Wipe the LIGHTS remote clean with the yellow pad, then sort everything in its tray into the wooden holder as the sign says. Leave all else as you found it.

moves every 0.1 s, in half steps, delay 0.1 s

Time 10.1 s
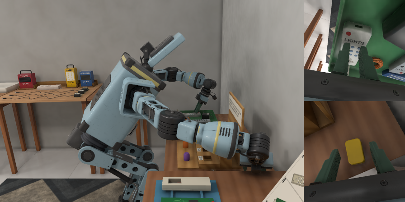C518 R594650471519579559595499470053e514594471 L569657672456590499503500400018e531595717

R489502478
hold
hold
R494502483
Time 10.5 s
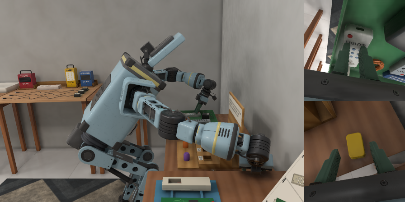C518 R593650471518579559596499473054e515595471 L569657673456590498503500400018e531595717

hold
L499498496
hold
L500498496
hold
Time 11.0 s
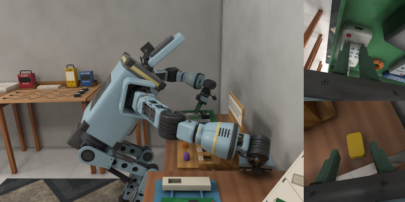C518 R593650471517579559596499474054e515595471 L569657672456590498503500400018e531595717

hold
hold
R496502485496506503503
R497500490489504505500
R500496496485502504500
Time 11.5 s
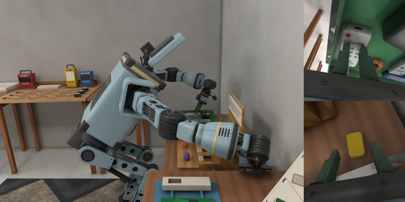C518 R592650470516581557597499474056e514594471 L569656672456590498503500400018e531595717

R503494504483498504500
R506492513483494504500
R508494515481492504500
R506494515481492504500 L500500500
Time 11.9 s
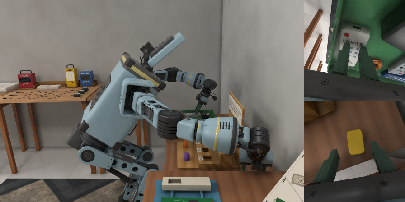C518 R593648471512588547597499477057e514593471 L569656672456590499503500400018e531595717

R504494515481494506500
R504494513485494504500
R505494509488494503500
R501498504
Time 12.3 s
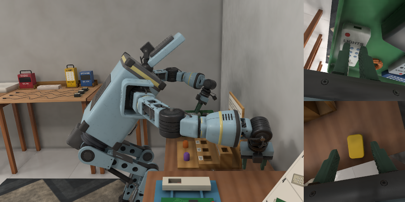C518 R594647474507593536598499483057e516592471 L569656672456590499503500400018e531595717

hold
hold
hold
R500520502500498502500
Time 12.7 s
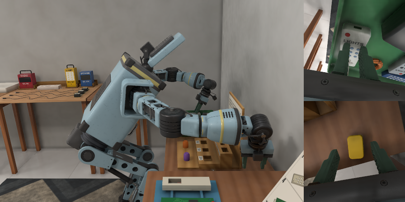C518 R595647475506594534599499484057e516592471 L569656672456590499503500400018e531595717

R501538504
R501548506
R501546506
R501540504
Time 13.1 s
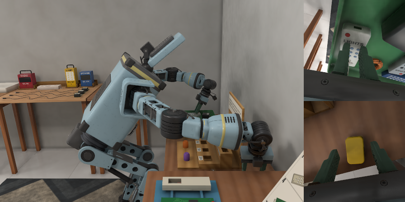C518 R595656476505594534599500484057e517594472 L569656672456590499503500400018e531595717

R501532504e506500503
R500516502
R500502500500498500500
hold
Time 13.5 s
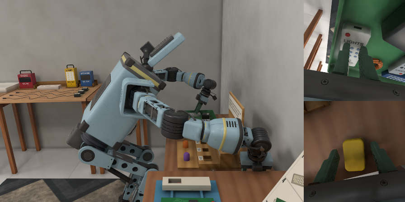C518 R595660476505594534599500485057e518595472 L569656672456590499503500400018e531595717

R500500500500500500463
R500500500
hold
hold
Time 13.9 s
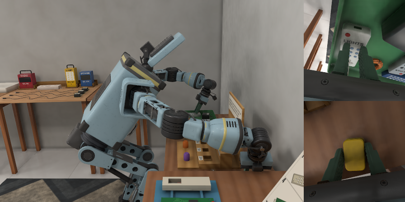C518 R595660476505594534599500485032e518595472 L569656672456590499503500400018e531595717

hold
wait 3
R500502500500500500493
R500502500500500500504 L500502500
L500504500
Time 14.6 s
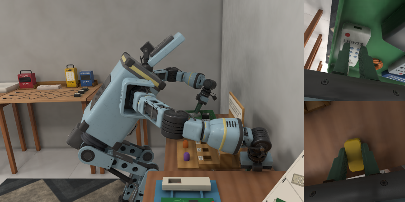C518 R595660476505594534599500485025e518595472 L569656672456590499503500400018e531595717

L500504500
L500504500
L500504500
L500504498500502500500
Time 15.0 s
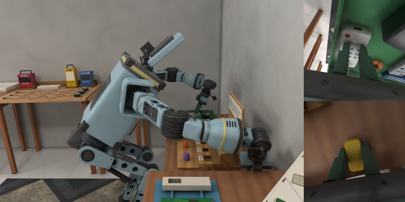C518 R595660476505594534599500485025e518595472 L569657672456590499503500400018e531596717

L501504494500506500500
L499504490500512500500
L500504486500516500500
L498504484500516500500
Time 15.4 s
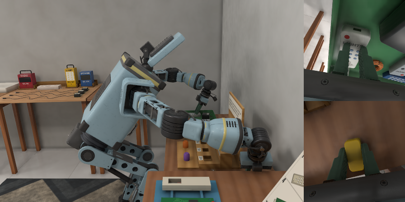C518 R595660476505594534599500485025e518595472 L569658670456590501497500400017e532596715

L498504484500516500500
L498504486500516500500
L499504488500514500500
L499504492500510500500
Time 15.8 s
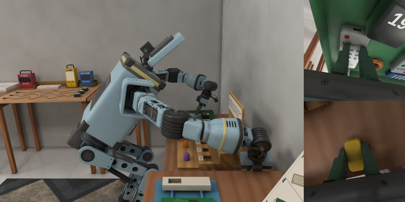C518 R595660476505594534599500485025e518595472 L569658667457590506485500401017e534596712

hold
hold
hold
R500480502 L500500500
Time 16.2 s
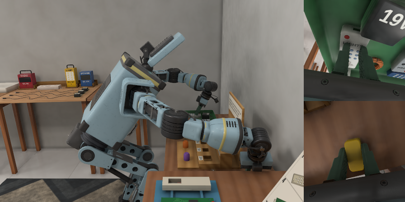C518 R595660476505594534599500485025e518595472 L569658666457590508482500402017e534596712

R497456506 L500496500
R490436513 L500492500500500502500
R482432518 L500490500
R486456512 L500492500
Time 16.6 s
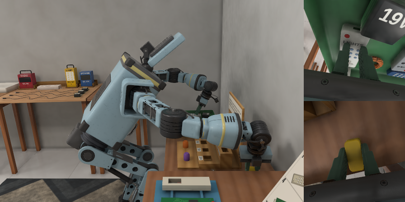C518 R593650478505594534599500485025e514592470 L569656666456590508482500402018e534596711

R495486505500500500500
R500500502
Re500510502
hold
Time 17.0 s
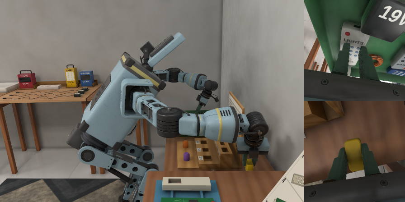C518 R592646480505594534599500485025e513592470 L569656666456590508482500402018e534595711

R487488508 L500496500502500502540
R465454526498500498500 L502490500501500506540
R441432541499500496500 L502488500501500508540
R425426549 L504486502503498510535e510488481
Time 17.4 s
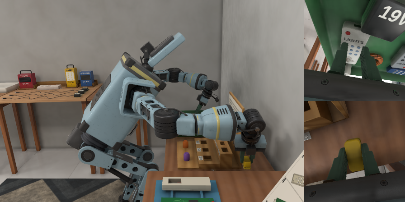C518 R587640483506594533599499485025e504590467 L569654666453588508482500402038e535595710

R422430557498502498500 L506484503503498512500e513484477
R426436561498502498500 L504484500503500512500e511486477
R433444570500504500500 L502488500503500512500e511486475
R447458584500508500500 L504488500501500510500e509488479
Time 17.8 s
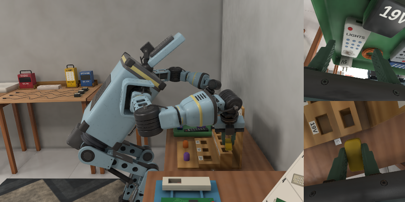C518 R570625496509595531598496483025e490586465 L570651667445583509483500401066e538592705

R466476597500514500500 L504492502501498506500e505496489
R482490611500518502500 Le502498496
R491498620500520502500
R495502622502520502500
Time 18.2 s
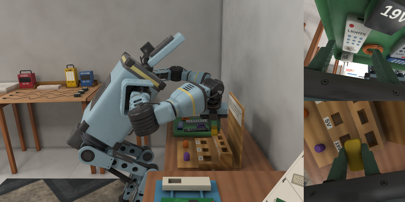C518 R563621522513595528595496470025e494587465 L570650667442581510484500401066e538591703

R495502622502520502500
R495502622502520502500
R495502622502522500500
R495502622502522500500
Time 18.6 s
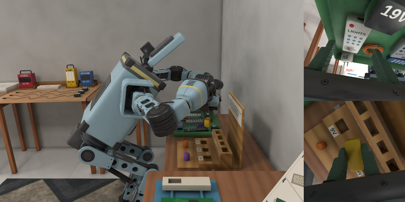C518 R562621546515595527591497458025e516590471 L570650667442581510484500401066e538591703

R495502622502522500500
R495502622502522500500
R495504620502522500500
R495502620502522500500e605496614
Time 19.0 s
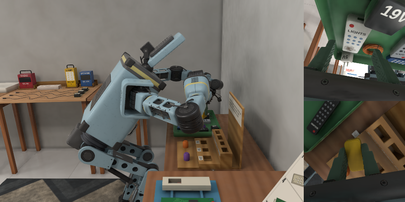C518 R561622573520595525582498443025e543593490 L570650667442581510484500401066e538591703

R495502622502522500500e594488624
R495502624502520500500e579488629
R493502622502520500500
R493502622504522500500
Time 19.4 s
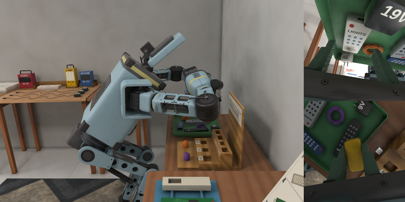C518 R560622600523595522572498431025e561591519 L570650667442581510484500401066e538591703

R493502622504522499500
R493504622504520499500
R493508620502518498500
R492516618502514498500e499494619
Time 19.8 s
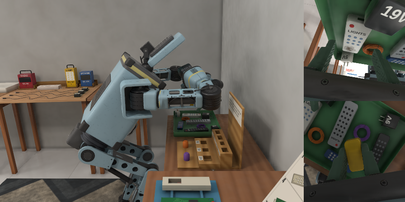C518 R559623627527594519560499420025e566589549 L570650667442581510484500401066e538591703

R490528616504510500500e491500610
R490540612504506500500
R489548607
R490552601
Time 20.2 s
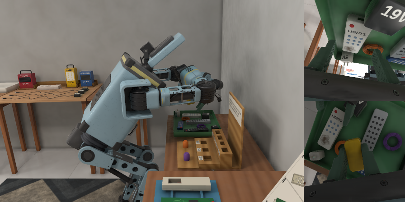C518 R556630652528594518554500416025e562591572 L570650667442581510484500401066e538591703

R491548592
R491542575500500500500
R493530554
R499514524e490500519
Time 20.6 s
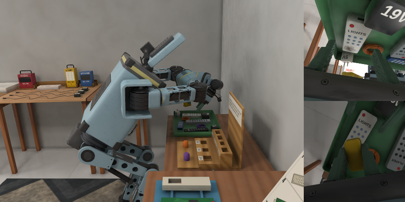C518 R554640671529594518554500416025e556596588 L570650667442581510484500401066e538591703

R501502504
hold
hold
hold
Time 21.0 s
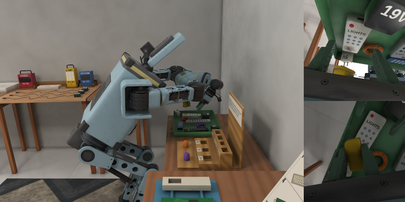C518 R554641673529594518554500416025e555595588 L570650667442581510484500401066e538591703

hold
L500502502
hold
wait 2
R500512500 L500512500499500496500
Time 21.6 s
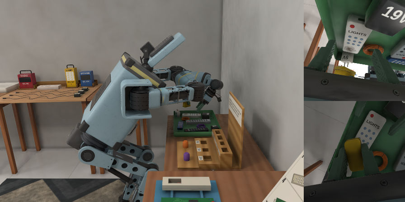C518 R554641673529594518554500416025e556595588 L570650667442581510484500401066e538591703

R500524500 L502526500499500492500
R500530500 L502534500499500490500
R500532500 L500536498
R500536500 L500532498499500496500
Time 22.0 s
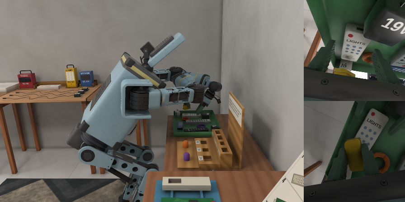C518 R554647673528594518554500416025e555599588 L571657667447584509484500401066e537594705

R500534500 L500526498498500498468
R498530500 L500514500
R498526500
R500516500
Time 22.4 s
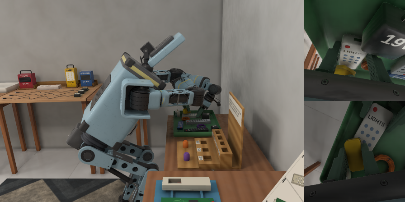C518 R554655672529594518554500416025e555603587 L571660667448585508484500401046e537596705

hold
hold
hold
R500500500500496500500
R500502500500490500500
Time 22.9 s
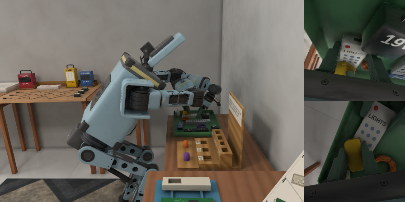C518 R554655673528594519554500416025e555603587 L571660667448585508484500401046e537596705

R499504492500486500500
R501504478500484500500
R506502481500488500500
R512504499
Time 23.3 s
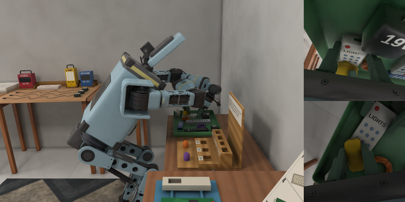C518 R554655670527594522563500422025e557604583 L571660667448585508484500401046e537596705

R510504519
R498506532
R488506531
R481506520
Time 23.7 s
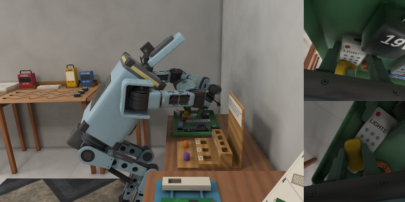C518 R555655674526594522564500423025e555604587 L571660667448585508484500401046e537596705

R482506502
R488506480
R500506468
R514504467
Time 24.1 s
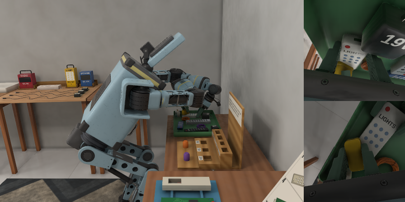C518 R552655673526594522564500423025e556604585 L571660667448585508484500401046e537596705

R521504480
R518506500
R512506518
R500504532
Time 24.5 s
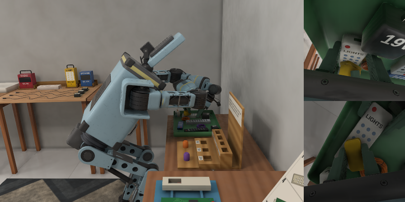C518 R555655670526594522564500423025e556604584 L571660667448585508484500401046e537596705

R488504533
R479506522
R482506502
R488506480
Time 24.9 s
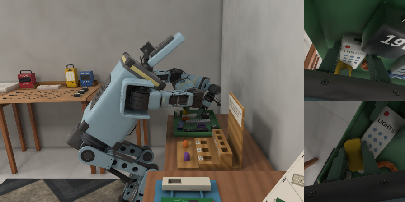C518 R552655676526594522564500423025e554605588 L571660667448585508484500401046e537596705

R502506468
R514506465
R519506480
R518506500
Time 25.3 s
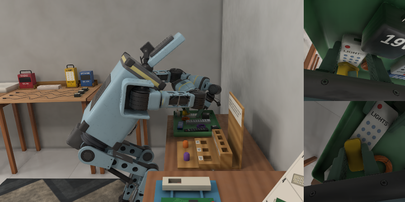C518 R553655670526594522564500423025e557605583 L571660667448585508484500401046e537596705

R512506518
R500506532
R488506533
R479506520
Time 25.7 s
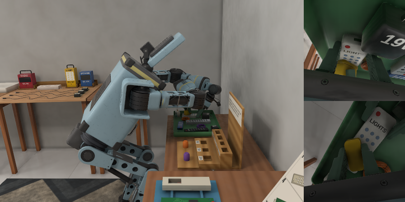C518 R555655674526594522564500423025e554605587 L571660667448585508484500401046e537596705

R482506500
R488506480
R502506468
R514506467
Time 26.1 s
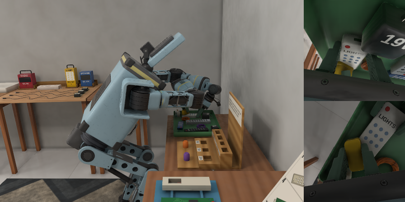C518 R551655673526594522564500423025e555606585 L571660667448585508484500401046e537596705

R519506480
R518506500
R512506518
R500506532
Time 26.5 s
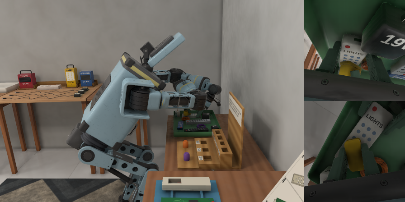C518 R555655670526594522564500423025e556606584 L571660667448585508484500401046e537596705

R488506533
R481506520
R482506500
R488506480
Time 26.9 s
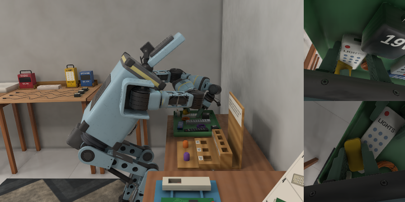C518 R553655676526594522564500423025e554606588 L571660667448585508484500401046e537596705

R501506476
R511506489
R512506499
hold
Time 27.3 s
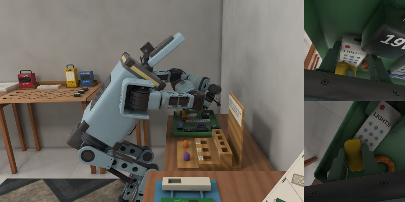C518 R553655672526594522564500423025e555607585 L571660667448585508484500401046e537596705

hold
hold
R502488500
R502472498
R501456492
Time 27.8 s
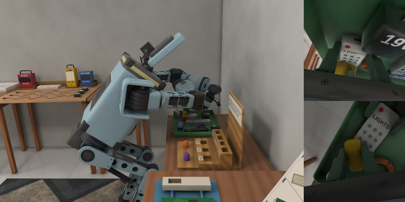C518 R553653672526594522564500423025e555605585 L571660667448585508484500401046e537596705

R502450484
R502452480
R500460480e510476485
R499478488e507482491
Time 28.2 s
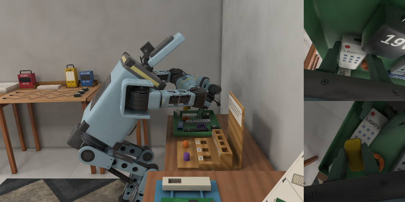C518 R554643669526594522564500423025e558600582 L571660667448585508484500401046e537596705

Le502494496
R500500500
hold
R502500496500498500500
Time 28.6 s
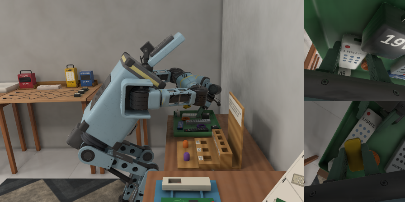C518 R554641668526594522564500423025e558599582 L571660667448585508484500401046e537595705

R511496473500496500500
R521490444498492498500
R530486417496490498500 L500500500
R534484403496488498500
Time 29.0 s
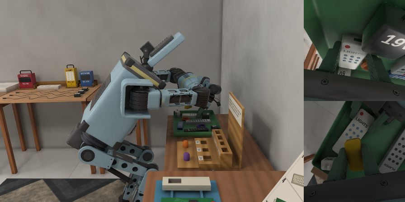C518 R557640659527594522567499426025e562599571 L571660667448585508484500401046e537595705

R537482394496486498500
R540482388494486497500e516486387
R540482386494486497500e508482384
R540482388494484497500e498488385
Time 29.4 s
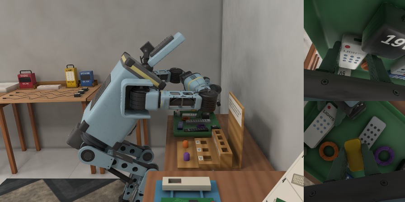C518 R566636632526594523575495434025e566597546 L571660667448585508484500401046e537595705

R540480388494484497500e486490381
R538480388494486497500e478490384
R532482387496486498500e469492389
R524484386496486498500e459494388
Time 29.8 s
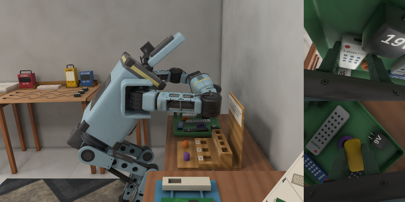C518 R574632610526594523582491443025e561595520 L571660667448585508484500401046e537595705

R512484385496486500500e449492389
R502486383498488502500e439492394
R492488382498488502500e427494392
R486490381500486502500e412492394
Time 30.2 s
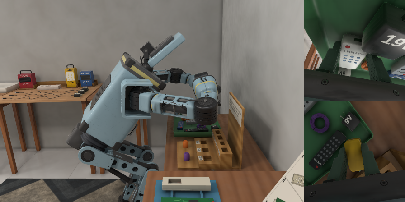C518 R576628585524594524587490452025e547594495 L571660667448585508484500401046e537595705

R484490381500486502500
R482488381500488502500
R482490381500488504500
R482488381500488502500
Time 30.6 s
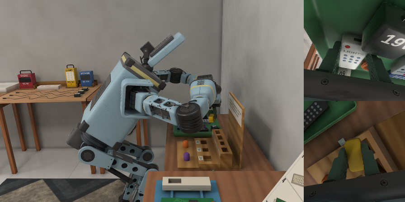C518 R572626558520594526592491461025e524592476 L571660667448585508484500401046e537595705

R482488381500486502500
R482488381500486502500
R484490381500488502500
R484490381500488502500
